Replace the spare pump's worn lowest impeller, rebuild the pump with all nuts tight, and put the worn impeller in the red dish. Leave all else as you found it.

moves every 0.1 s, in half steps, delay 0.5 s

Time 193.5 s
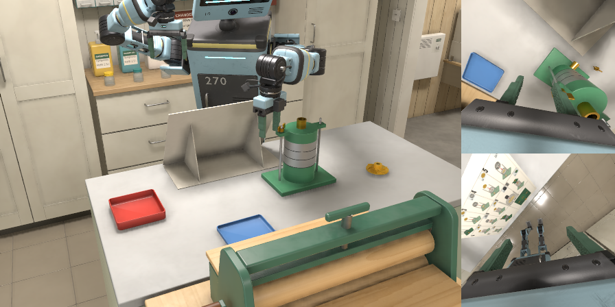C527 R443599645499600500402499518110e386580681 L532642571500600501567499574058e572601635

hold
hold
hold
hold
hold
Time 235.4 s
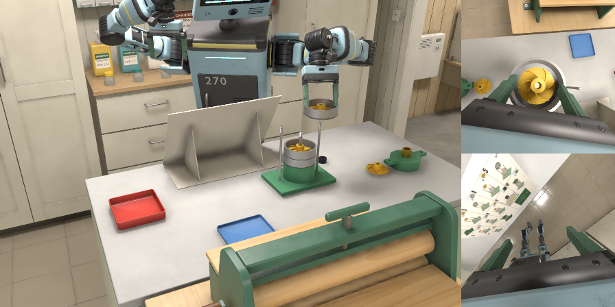C527 R443599645500600500402499518110e386580681 L577625584503587450400500494082e625602665

L593550489500488500500
L591552489500488500500
L589554490500486500500
L581560490498486499500
L576568490498488499500
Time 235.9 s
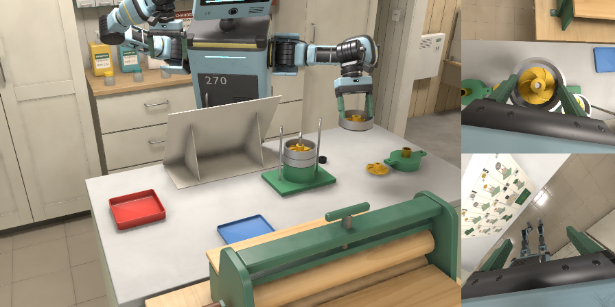C527 R443599645499600500402500518110e386579681 L605635580509587451402500481082e632607674

L569576492500488500500
L561580494500488500500
L548588494499488497500
L535592496499486497500e492516485
L519584500500488500500e491514482
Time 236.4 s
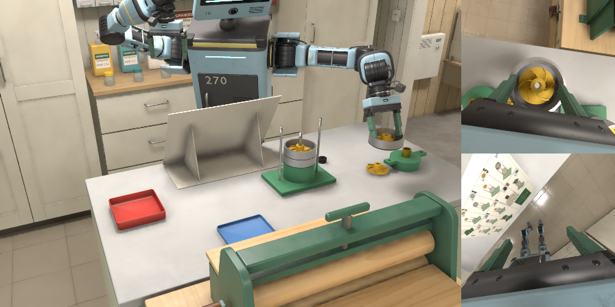C527 R443599645499600500402499518110e386579681 L630651576515587453405499470082e635612678

L508566500499492502500
L499538502
L496508501498498499500
hold
hold
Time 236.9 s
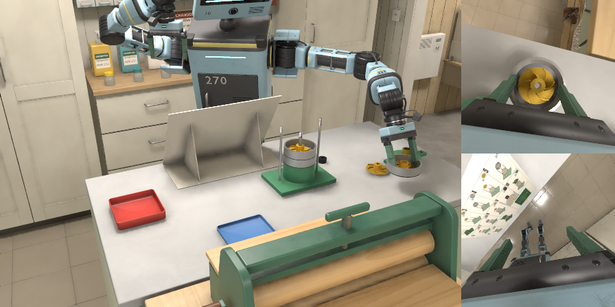C527 R443599645499600500402499518110e386579681 L646676574521587455409500459082e633617676

hold
L499494502500500500500
L499494502
hold
hold
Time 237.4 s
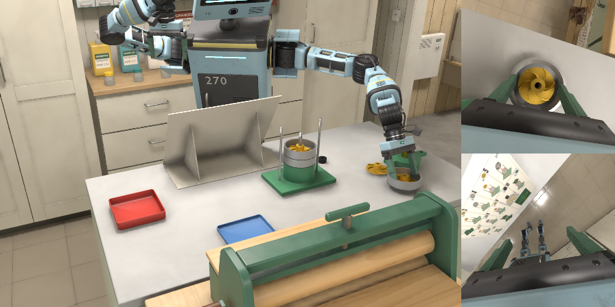C527 R443599645499600500402499518110e386579681 L647686574522587455411499455082e632620674

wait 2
L497502501
L497510501
L499514502
L499510502
L499504502
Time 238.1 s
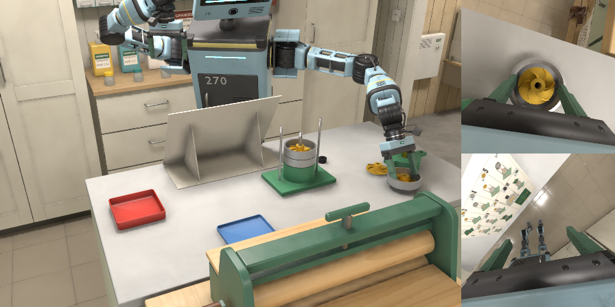C527 R443599645499600500402499518110e386580681 L647686574522587455411499455082e632620674

hold
hold
hold
hold
hold
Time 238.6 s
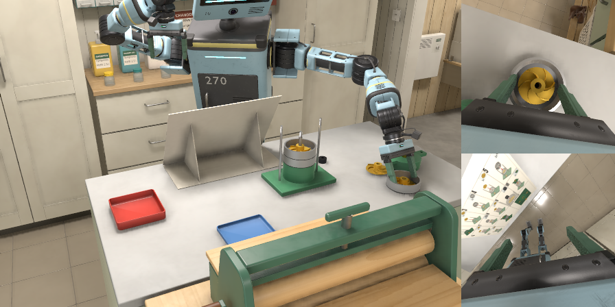C527 R443599645499600500402499518110e386579681 L647689574522587455411500455082e632621673

hold
hold
hold
L499504502500500500490
L499504502500500500490
L499502502500500500492
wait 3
L500492500
